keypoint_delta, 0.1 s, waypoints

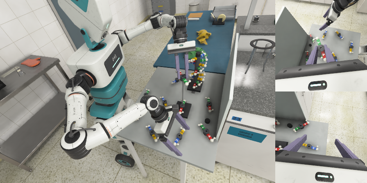R 81 669 338, 47 85 -24, -45 0 -89, 128. L 135 502 596, -4 85 -53, -100 0 7, 28. Base. Camera 780, -14 68 72, 98 20 0

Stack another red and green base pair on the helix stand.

R500500500499500501500499501 L500572500510501500490501502 B500500500
